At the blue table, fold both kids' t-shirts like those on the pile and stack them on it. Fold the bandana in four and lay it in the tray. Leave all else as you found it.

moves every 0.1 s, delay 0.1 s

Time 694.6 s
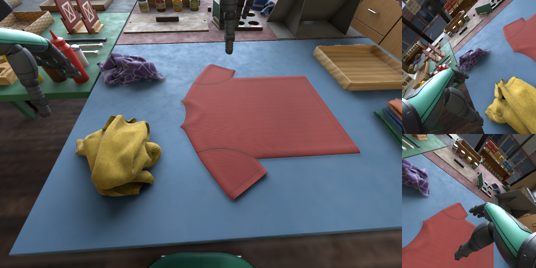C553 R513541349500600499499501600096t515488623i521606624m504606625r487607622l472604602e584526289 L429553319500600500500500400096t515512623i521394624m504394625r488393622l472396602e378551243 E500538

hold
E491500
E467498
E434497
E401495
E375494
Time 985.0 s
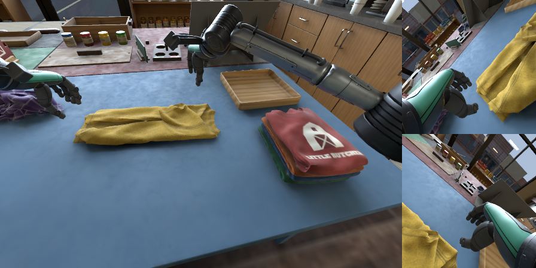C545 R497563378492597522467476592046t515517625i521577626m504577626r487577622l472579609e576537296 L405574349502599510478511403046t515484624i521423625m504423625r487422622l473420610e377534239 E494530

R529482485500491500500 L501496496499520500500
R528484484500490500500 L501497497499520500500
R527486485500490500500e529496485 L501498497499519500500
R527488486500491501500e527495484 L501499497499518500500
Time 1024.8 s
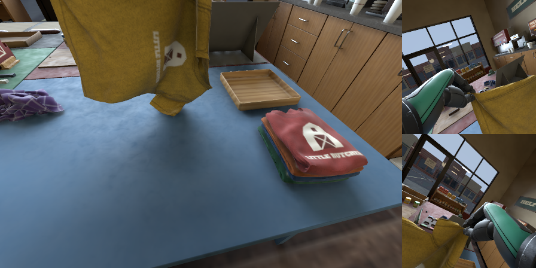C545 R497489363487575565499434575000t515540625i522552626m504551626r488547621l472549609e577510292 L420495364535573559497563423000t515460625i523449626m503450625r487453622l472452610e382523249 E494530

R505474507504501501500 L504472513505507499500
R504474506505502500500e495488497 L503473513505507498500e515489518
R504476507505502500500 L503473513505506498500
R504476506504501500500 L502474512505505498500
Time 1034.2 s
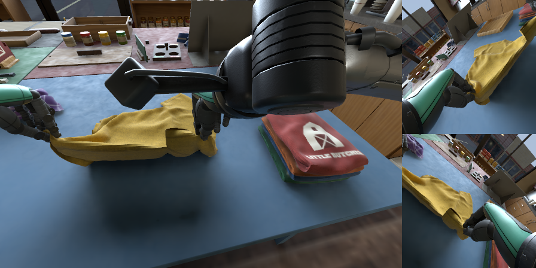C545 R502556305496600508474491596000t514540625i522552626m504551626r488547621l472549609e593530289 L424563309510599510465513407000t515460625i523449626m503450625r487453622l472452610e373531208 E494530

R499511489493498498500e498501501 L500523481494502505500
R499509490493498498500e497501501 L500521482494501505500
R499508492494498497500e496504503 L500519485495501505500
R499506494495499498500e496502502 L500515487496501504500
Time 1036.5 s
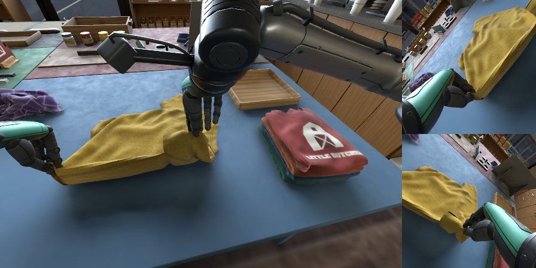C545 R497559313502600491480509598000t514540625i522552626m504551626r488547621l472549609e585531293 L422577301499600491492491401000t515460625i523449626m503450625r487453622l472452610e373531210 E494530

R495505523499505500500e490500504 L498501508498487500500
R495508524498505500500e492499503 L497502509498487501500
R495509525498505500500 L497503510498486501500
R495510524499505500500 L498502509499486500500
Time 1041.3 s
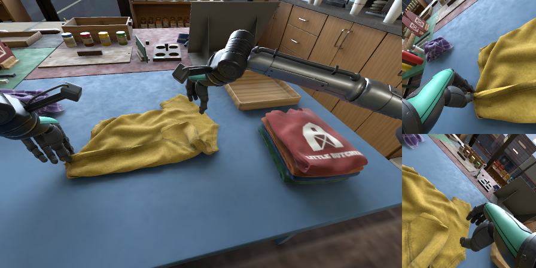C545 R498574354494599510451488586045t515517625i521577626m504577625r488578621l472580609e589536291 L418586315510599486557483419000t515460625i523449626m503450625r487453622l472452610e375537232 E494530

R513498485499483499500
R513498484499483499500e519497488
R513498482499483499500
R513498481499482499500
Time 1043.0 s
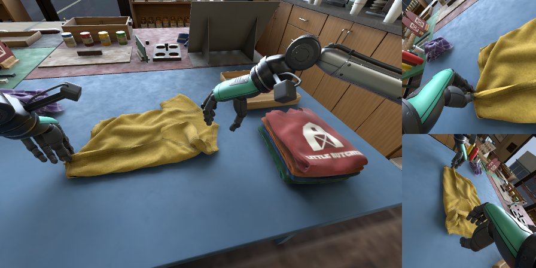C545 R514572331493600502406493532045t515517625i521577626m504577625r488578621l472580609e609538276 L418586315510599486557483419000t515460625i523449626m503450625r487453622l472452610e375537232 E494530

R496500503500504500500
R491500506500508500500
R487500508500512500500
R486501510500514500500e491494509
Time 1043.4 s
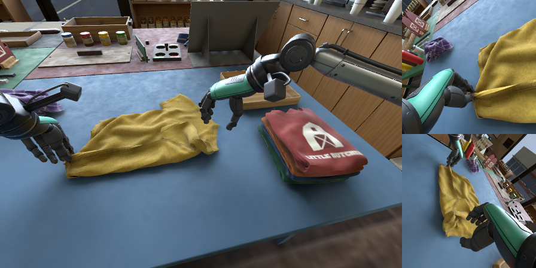C545 R511572333493600502408493540045t515517625i521577626m504577625r488578621l472580609e608537278 L418586315510599486557483419000t515460625i523449626m503450625r487453622l472452610e375537232 E494530

R484501512501516500500
R482501514501518500500t500499500i500501500r500501500
R481503513500519500500
R481503513500520500500
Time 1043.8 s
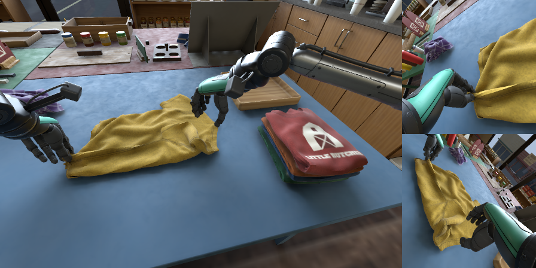C545 R504573338494600504421493561046t515516625i521578625m504577625r488578621l472580609e602536282 L418586315510599486557483419000t515460625i523449626m503450625r487453622l472452610e375537233 E494530

R481503514500520500500
R481504514500519499500m500501500l500501500
R482504512501518499500
R484504511501518500500
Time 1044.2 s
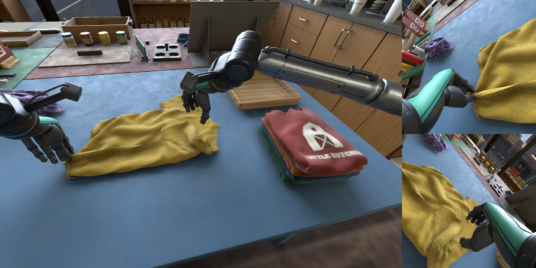C545 R496575344497600504441495581047t515516625i521578625m504578625r488578621l472580609e593535289 L418586315510599486557483419000t515460625i523449626m503450625r487453622l472452610e375537233 E494530

R487504509500516500500
R489506507500514500500e481497509
R491508505500512500500
R492510504500511500500
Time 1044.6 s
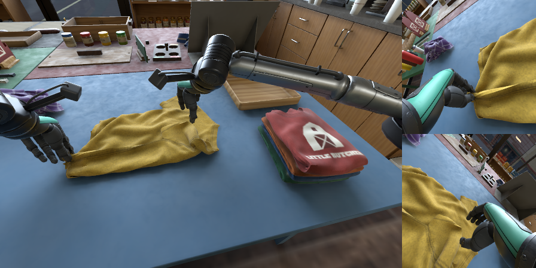C545 R490578348498600505463495593047t515516625i521578625m504578625r488578621l472581609e582535294 L418586315510599486557483419000t515460625i523449626m503450625r487453622l472452610e375537232 E494530

R494513504500511500500
R494516503499510500500
R494518503499509499500
R495517503500508499500
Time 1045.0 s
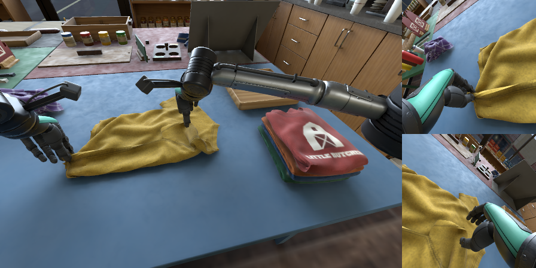C545 R488583349498600504475496597047t515516625i521578625m504578625r488578621l472581609e578537296 L418586315510599486557483419000t515460625i523449626m503450625r487453622l472452610e375537232 E494530

R496514502500506500500
R498510501500505500500
R500505500
hold
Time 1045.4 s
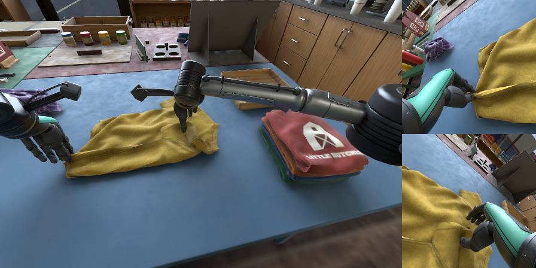C545 R487589350499600503484496599047t515516625i521578625m504578625r488578621l472581609e573539297 L418586315510599486557483419000t515460625i523449626m503450625r487453622l472452610e375537232 E494530

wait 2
R500500499t501502500i500499500m500499500r500495500l500495500
Rt501507499i500496500m500498500r500494500l500494500
R500499498t500505500i500495500m500495500r500496500l500496500
R501499498t500505500i500495500m500495500r500495500l500495500
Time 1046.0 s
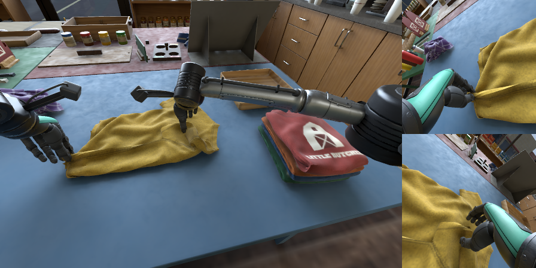C545 R487589350499600504484496599044t515518625i521577626m504578625r488575622l472577609e573540297 L418586315510599486557483419000t515460625i523449626m503450625r487453622l472452610e375537232 E494530

R501499498t500503500i500495500m500495500
R501500498t500504500i500495500m500495500r500495500l500495500
Rt500504500i500495500m500495500r500496500l500496500
R501500498t500504500i500494500m500495500r500495500l500495500
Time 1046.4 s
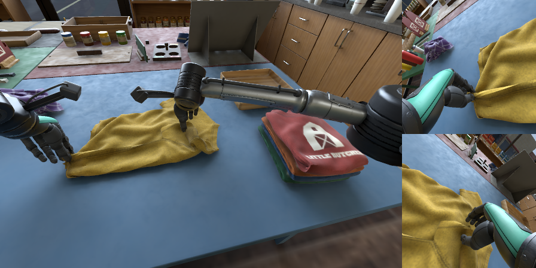C545 R487589349499600504484496599032t515523624i521570626m504571625r488570621l472572609e574540296 L418586315510599486557483419000t515460625i523449626m503450625r487453622l472452610e375537232 E494530

Rt500504500i500495500m500495500r500496500l500495500
R501499498t500504500i500494500m500495500r500495500l500495500
Rt500504500i500495500m500494500r500495500l500496500
R501499498t500504500i500494500m500494500r500495500l500495500
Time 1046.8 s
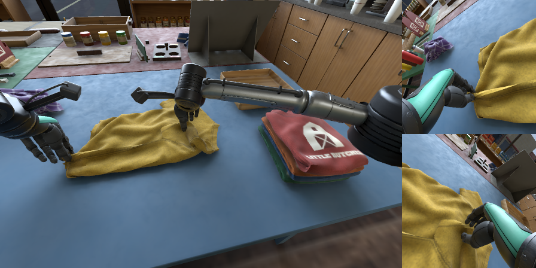C545 R487589348499600504484496599021t515528624i521564626m504565626r488564622l472566609e574540296 L418586315510599486557483419000t515460625i523449626m503450625r487453622l472452610e375537232 E494530

Rt500504500i500495500m500494500r500495500l500495500
R501500498t500505500
Rt499505500
Rt500506498i500495499m500498499r500494500l500494500
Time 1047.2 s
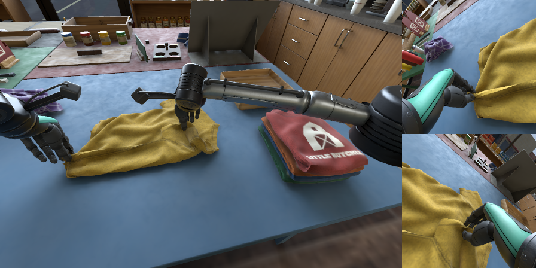C545 R488589348499600504484496599010t516533625i521558626m504558626r488558622l472560609e575540296 L418586315510599486557483419000t515460625i523449626m503450625r487453622l472452610e375537232 E494530

Rt501512496i500491497m500495498r500493500l500493500
Rt502516494i499489496m500494498r500493500l501493500
hold
hold
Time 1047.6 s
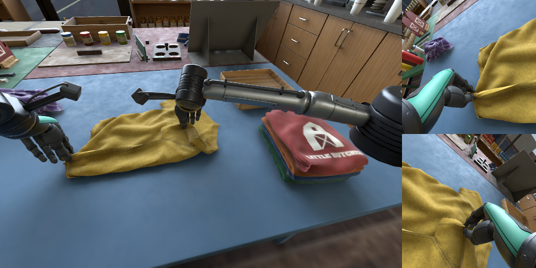C545 R488589348499600504484496599000t516540623i521553625m504554624r488551622l472553609e575540296 L418586315510599486557483419000t515460625i523449626m503450625r487453622l472452610e375537232 E494530

hold
Rm501497499r500499500
R501499500l500499500
Ri500491497
hold
Rt501513495
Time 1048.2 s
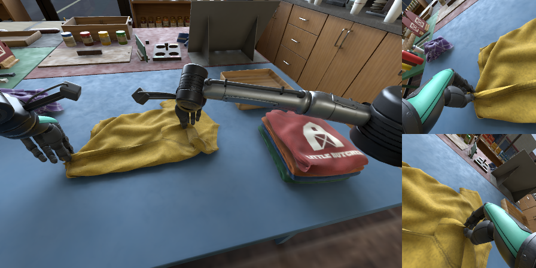C545 R488589348499600504484496599000t515540623i521553625m505553624r488549622l473551609e575540296 L418586315510599486557483419000t515460625i523449626m503450625r487453622l472452610e375537232 E494530

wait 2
R500495498
R501490496
R501485494r500499500e503491500
R501482493e503489500
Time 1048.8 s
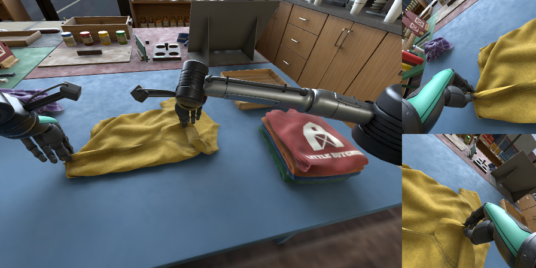C545 R488586347500600504484496599000t515540623i521553625m505553624r488549622l473551609e576539296 L418586315510599486557483419000t515460625i523449626m503450625r487453622l472452610e375537232 E494530

R501481492
R501481493
R501485494
R501489495
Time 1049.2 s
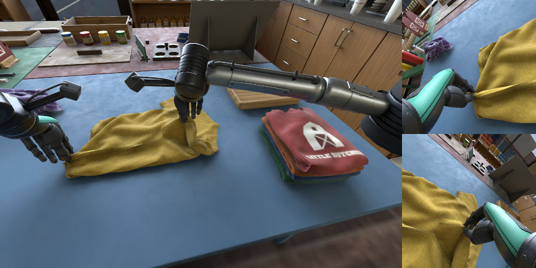C545 R489578344499600504484496599000t515540623i521553625m505553624r488548622l473551609e577535296 L418586315510599486557483419000t515460625i523449626m503450625r487453622l472452610e375537232 E494530

R500493497
hold
hold
hold
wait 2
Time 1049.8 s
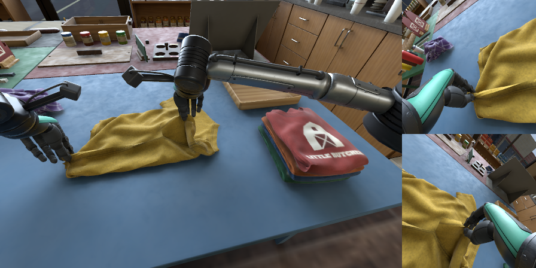C545 R489576343500600504484496599000t515540623i521553625m505553624r488548622l473551609e577534296 L418586315510599486557483419000t515460625i523449626m503450625r487453622l472452610e375537232 E494530

R501493495499499500500 L501496498500502500500
R502486490 L501493495500505500500
R504479485498498500500 L501490493500508500500
R505476480497497500500 L501489491500510500500
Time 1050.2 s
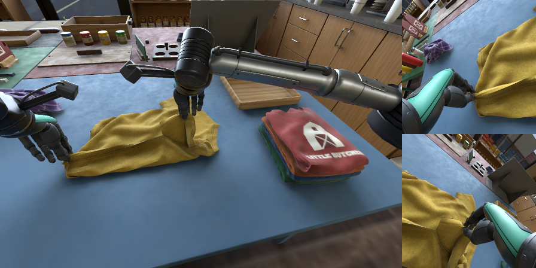C545 R489573340499600503483497598000t515540623i521553625m505553624r488548622l473551609e578533296 L418584313509599485553483417000t515460625i523449626m503450625r487453622l472452610e375536231 E494530

R505475477497497499500e507486497 L502488490500511500500
R505477476496497499500 L502488489500512500500
R505482476496496499500 L502490488500513499500
R505488476496496499500 L502492488499513499500
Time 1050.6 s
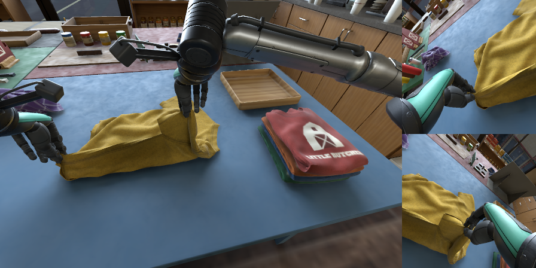C545 R492563330500600498478502598000t515540623i521553625m505553624r488548622l473551609e581528294 L419579309506599484538483409000t515460625i523449626m503450625r487453622l472452610e374535226 E494530

R505494475496496499500 L502494489499513500500
R505498475495496499500 L502496489500513500500
R506501475495496498500 L503497488499514500500
R505501474495496498500 L502498487499514500500
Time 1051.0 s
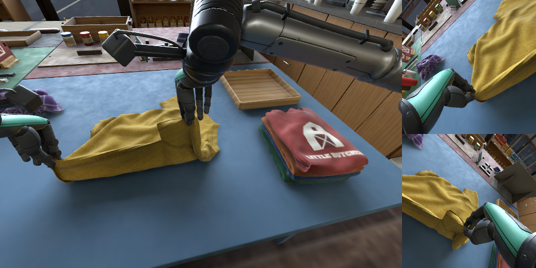C545 R494561319502600492473508596000t515540623i521553625m505553624r488548622l473551609e584527293 L419577304503598483519482403000t515460625i523449626m503450625r487453622l472452610e373533220 E494530

R505501474495496498500e506497497 L502498486499514499500
R506502474495496498500 L502498486498515499500
R505502475495496498500 L502498486498515500500
R504503476495496499500 L502499487498514500500
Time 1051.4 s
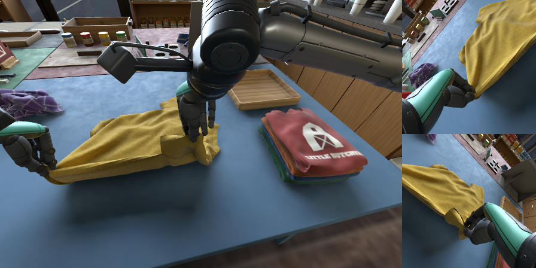C545 R497562308505599486467515593000t515540623i521553625m505552624r488548622l473551609e587527292 L420577299499598480498480402000t515459625i523449626m503450625r487453622l472452610e373532214 E494530

R504505478495496499500 L502500487499513500500
R504507479495496498500 L502502487499513500500
R504511479496496498500 L502503486498513500500
R503514480496496498500 L502505486498513500500
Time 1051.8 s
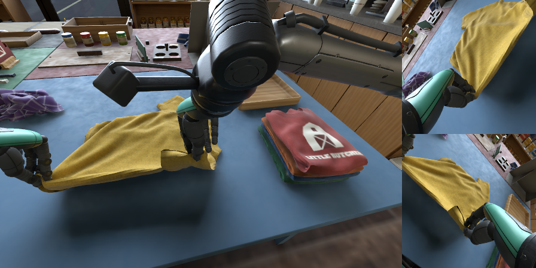C545 R498564299508597479462522590000t515540623i521553625m505552624r488548622l473551609e588528292 L421577293495598479479479405000t515459625i523449626m503450625r487453622l472452610e373531209 E494530

R503516482496496498500 L502506487499512500500
R503517483496496498500 L501506488499511500500
R503517483496497498500e502504499 L501506489499511500500
R502517485496497498500 L501506489499510500500e501502493
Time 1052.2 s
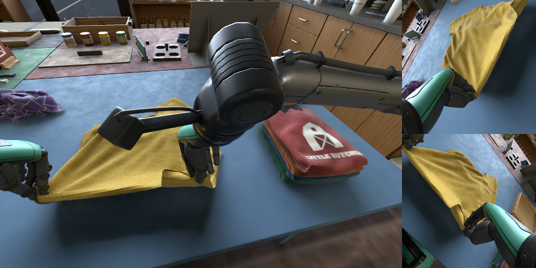C545 R500571291512596475458528586000t515540623i521553625m505552624r488548622l473551609e589532291 L422580288491597479462477410000t515459625i523449626m503450625r487453622l472452610e373530204 E494530

R502516486497497499500 L502506490498509500500
R502516487497497499500 L502506491498508501500
R501514488497497499500 L501506492499507501500
R501515489497497498500 L501507491499507500500
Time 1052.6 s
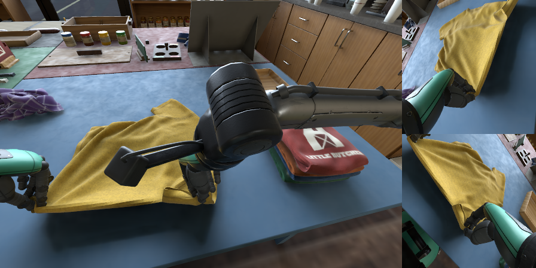C545 R501578284516594471455533583000t515540623i521553625m505552624r488548622l473551609e590534291 L422582283487597478451475417000t515459625i523449626m503450625r487453622l472452610e374531202 E494530

R501514489498497498500 L501507492498507500500
R501513491498498499500 L501506494499506501500
R501510493498498500500 L501504496499504501500
R501507495 L501503496499503500500
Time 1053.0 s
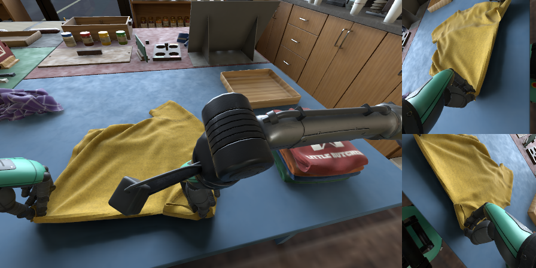C545 R502584280519593468452537580000t515540623i521553625m505552624r488548622l473551609e589538291 L423585280484596478443473422000t515459625i523449626m503450625r487453622l472452610e374530200 E494530

R501503497
R500501499500500499500
R500500500
hold
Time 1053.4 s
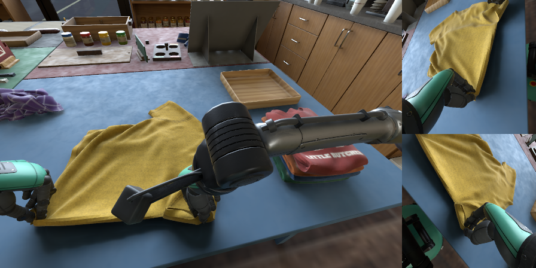C545 R502585279520593468452538579000t515540623i521553625m505552624r488548622l473551609e589538291 L423586280484596478442472423000t515459625i523449626m503450625r487453622l472452610e374530200 E494530

L500500500
R500499500
R500494501 L499497500500498501500
R500487502501501501500 L499494500500496501500
R500481502501503501500 L499492500501494500500
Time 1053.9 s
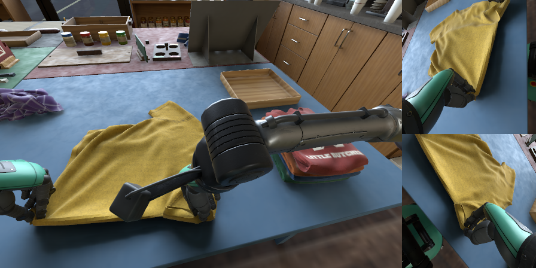C545 R502583279519593468452537579000t515540623i521553625m505552624r488548622l473551609e589538291 L422585280484596477444472422000t515459625i523449626m503450625r487453622l472452610e374530200 E494530

R500477503501504500500 L499491500500493500500
R499475505501504500500e498486502 L498489500500492500500
R499475507501504501500e498483500 L498488501500490500500
R499476507501504501500e498486500 L498489501500490500500
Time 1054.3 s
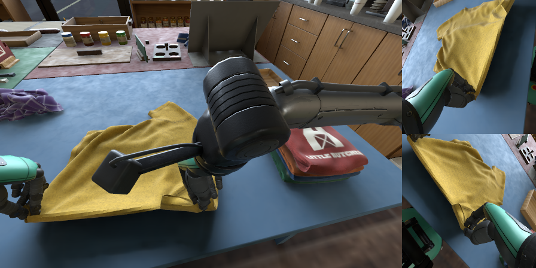C545 R501574282517593469456535583000t515540623i521553625m505552624r488548622l473551609e588533291 L422581280487596476453473416000t515459625i523449626m503450625r487453622l472452610e374530199 E494530

R498477508501504500500 L498490501500490500500
R497480511501504500500 L497491502500489500500
R497482515501505501500 L497491503500489500500
R496483520502506501500 L497491504501488500500
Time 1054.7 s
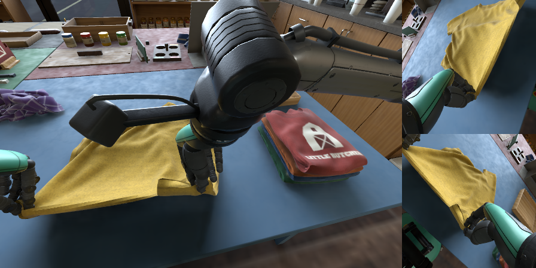C545 R500565286514594469461534586000t515540623i521553625m505552624r488548622l473551609e587529292 L421577281491596474467473410000t515459625i523449626m503450625r487453622l472452610e374530199 E494530

R494483524503506501500 L497491506501487500500
R492484527503506501500 L496492507501487500500
R492486529503506501500 L495493508502487500500
R492490529502506501500 L496494509502486500500
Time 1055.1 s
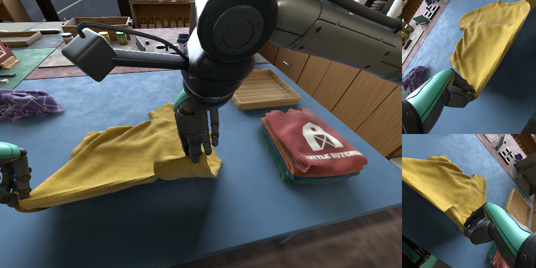C545 R497558297510595471469530590000t515540623i521553625m505552624r488548622l473551609e584526293 L420574283496597475484474405000t515459625i523449626m503450625r487453622l472452610e374530200 E494530

R493493528502506501500 L496496508501486500500
R493498527503506500500 L496499508501487501500
R493503527503506500500 L497501509502487501500
R492507527503506501500e492500503 L497502509502487500500
